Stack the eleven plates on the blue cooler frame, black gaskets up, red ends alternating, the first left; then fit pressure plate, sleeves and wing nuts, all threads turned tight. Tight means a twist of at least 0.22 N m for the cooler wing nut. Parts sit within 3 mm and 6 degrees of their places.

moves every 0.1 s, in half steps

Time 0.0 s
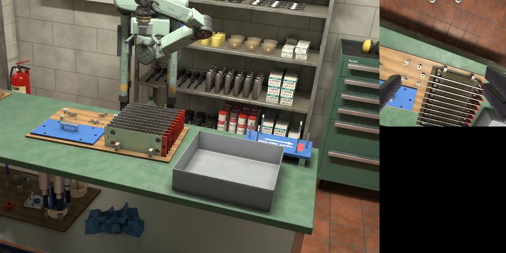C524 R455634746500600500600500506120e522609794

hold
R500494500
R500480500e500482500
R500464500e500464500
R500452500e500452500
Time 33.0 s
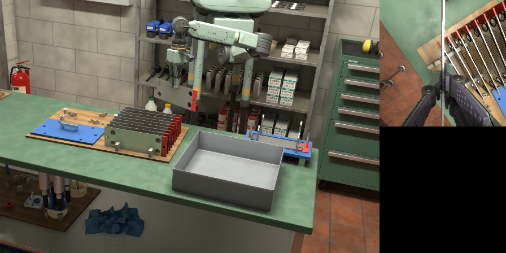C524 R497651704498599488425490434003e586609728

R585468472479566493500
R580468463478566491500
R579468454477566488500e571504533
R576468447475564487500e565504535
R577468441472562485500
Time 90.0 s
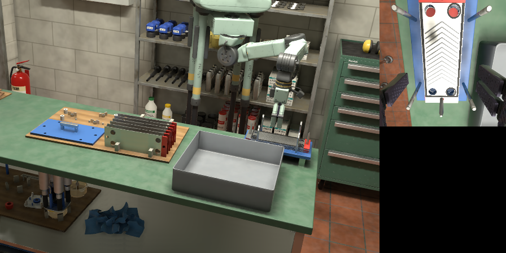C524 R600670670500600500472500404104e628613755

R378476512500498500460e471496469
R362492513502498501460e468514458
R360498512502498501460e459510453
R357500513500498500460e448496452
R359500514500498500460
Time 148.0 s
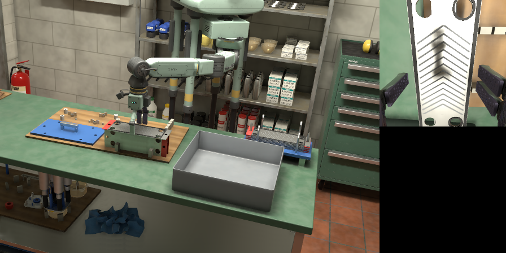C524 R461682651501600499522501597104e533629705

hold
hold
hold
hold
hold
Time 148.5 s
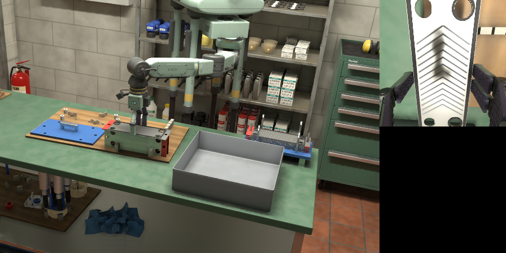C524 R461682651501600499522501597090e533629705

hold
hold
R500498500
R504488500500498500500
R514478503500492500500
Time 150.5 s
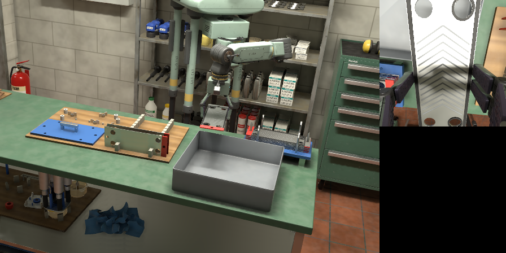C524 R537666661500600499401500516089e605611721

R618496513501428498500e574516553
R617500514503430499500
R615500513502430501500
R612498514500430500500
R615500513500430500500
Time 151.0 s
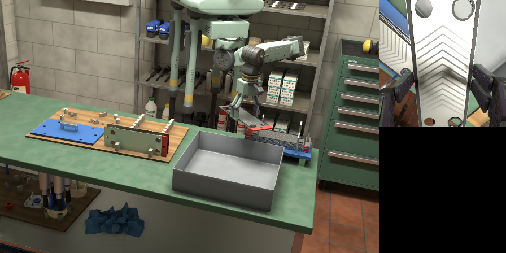C524 R570665665500600499414499449089e621612737

R617500514500430500500
R615502513500430500500e543510555
R613506513501432498500e541526547
R609514512500434500500e536524544
R590520509500446500500
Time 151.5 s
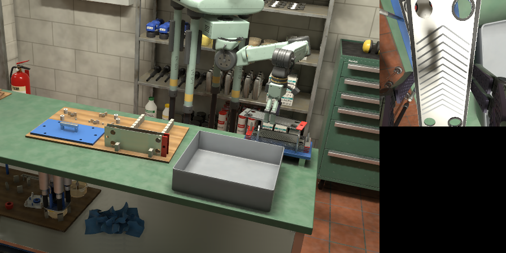C524 R599668668500600499459499409089e632614751

R564524507500460500500
R534524504501478498500
R512520502
R502510501
R500504500500500500500
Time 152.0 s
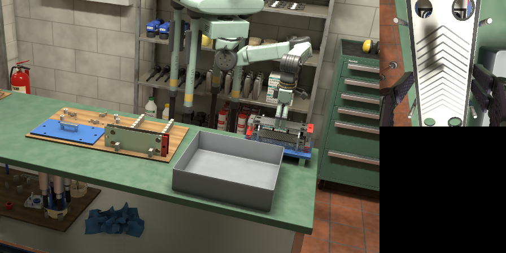C524 R605672669500600499472500404089e635616755

R500500500
hold
hold
R500504500
R500510500502500501500
R500518500
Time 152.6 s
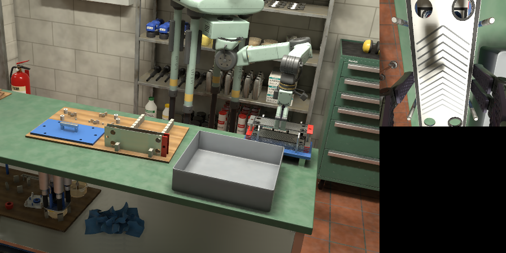C524 R605674669500600500472500404089e635617754

R500524500502500501500
R500528500
R500530500
R500536500
R500538500
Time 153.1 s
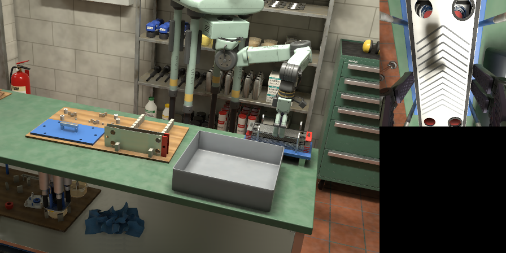C524 R606682669500600501472501404089e636620754

R500530500
R500520500
R500508500
R500502500500500500514
hold
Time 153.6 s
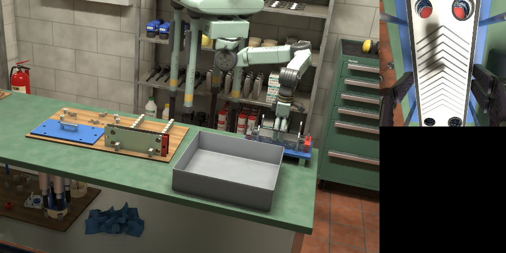C524 R605686669500600501472501404090e636622753

hold
R500500500
hold
hold
R500498500
R500482500
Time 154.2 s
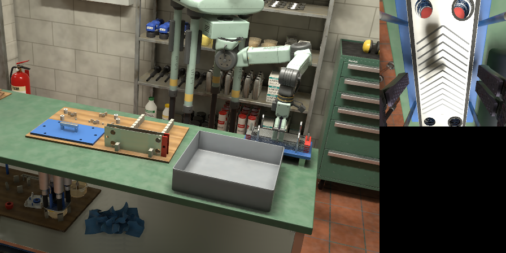C524 R605685669500600501472501404104e636622753

R500462500
R494438499
R480422499
R450428496
R418444493500500500460
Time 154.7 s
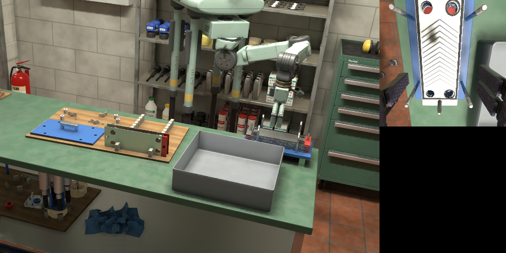C524 R599669668500600500472500404103e633615753

R386470489502500501460
R367486486500498500460
R357498488500498500460e450490433
R357500488500498500460e449512425
R355500487499500502460e443524420
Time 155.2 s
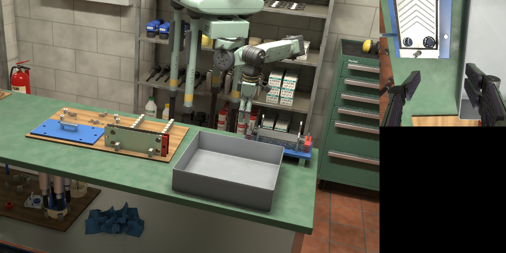C524 R564666665500600501473501404067e622611737

R356500485499498502460e432512423
R355500487499498502460e421502427
R355502487500498500462
R355508487
R358510486
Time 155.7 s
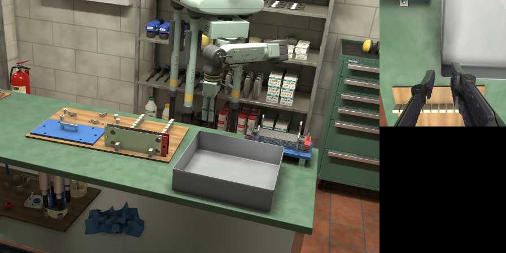C524 R530667662500600501474501403026e600612718

R362512488
R360514487497498501500
R355516487
R360516487
R360516487
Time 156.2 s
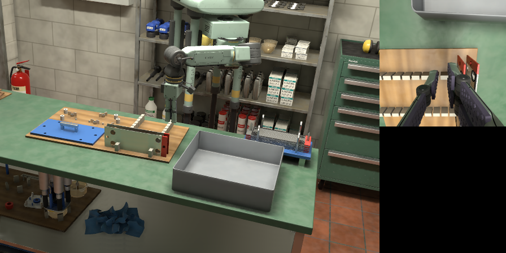C524 R494670658501600501475501403015e570615706

R368516484499498502500
R376514486
R391514488497498501500
R419510491
R447506492
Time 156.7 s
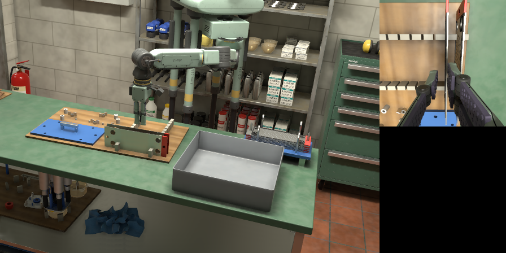C524 R463674655501600501477501403015e539620705

R476502494
hold
hold
hold
R501512498
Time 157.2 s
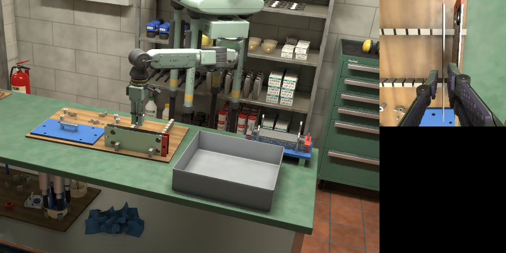C524 R461674655500600500477500403015e535621706

R501526498499500502500
R501538498
R501540498
R500536500
R501526498
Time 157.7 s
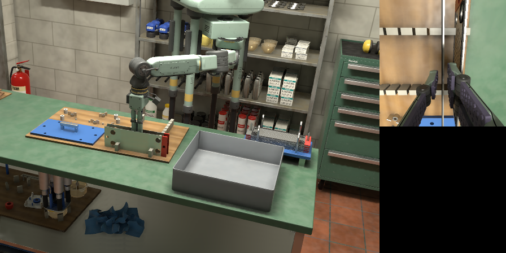C524 R461683655500600500477500403015e537625705

R500512500
R500504500500500500485
hold
hold
hold
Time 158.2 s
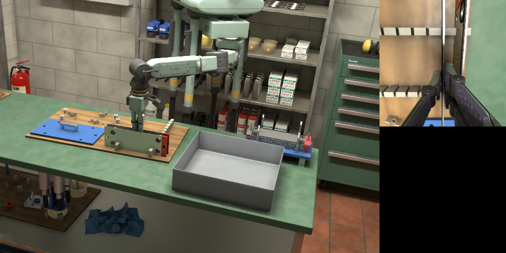C524 R461684654500600500477499403004e537625704

hold
hold
hold
hold
R500496500
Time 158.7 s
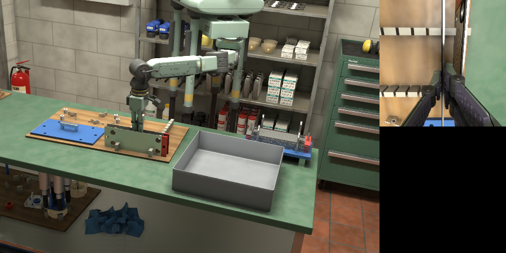C524 R461684655500600499477499403003e537625704

R500482500
R500462500
R500430500
R502406501500502500500
R514400503498510499500
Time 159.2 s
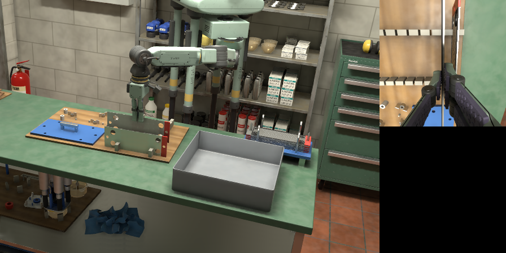C524 R461669655499600500475499403003e535620706

R533412506496522500500
R561430509493540501500
R581448514491554500500
R594460516489562499500e617474501
R598466516486568497500
